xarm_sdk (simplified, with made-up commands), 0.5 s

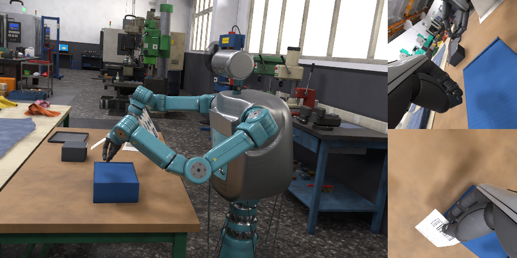R 581 -163 190, 86 -4 -50, -50 2 -87, 0, tips 15 41 124, 20 52 124, 4 51 125. L 615 52 154, 22 -26 -94, -17 94 -30, 0, tips 15 -41 123, 22 -51 126, 4 -50 125. Base. Camera 713 1450 577, -29 -94 -20, -96 27 9
right.set_servo_cartesian([581.4, -162.8, 189.8, -120.0, -0.3, -92.6])
right.set_gripper_position(0)
right.move_thumb(15.2, 40.9, 123.6)
right.move_index(20.3, 52.2, 124.5)
right.move_middle(3.6, 50.9, 124.8)
left.set_servo_cartesian([614.8, 52.0, 153.6, -162.1, 9.6, -166.9])
left.set_gripper_position(0)
left.move_thumb(14.6, -41.2, 123.5)
left.move_index(21.5, -50.9, 125.6)
left.move_middle(4.3, -49.9, 124.9)
base.move(0.0, 0.0, 0.0)

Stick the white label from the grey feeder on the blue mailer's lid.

right.set_servo_cartesian([552.8, -43.4, 164.9, -119.5, 0.0, -91.3])
right.move_thumb(15.4, 51.9, 119.6)
right.move_index(20.0, 46.5, 122.2)
right.move_middle(4.0, 46.9, 122.8)
left.set_servo_cartesian([614.9, 52.2, 153.4, -162.1, 9.6, -166.9])
left.set_gripper_position(1)
left.move_thumb(15.3, -44.1, 122.6)
left.move_index(21.4, -48.7, 125.1)
left.move_middle(4.4, -49.9, 125.0)
base.move(0.0, -0.2, 0.0)
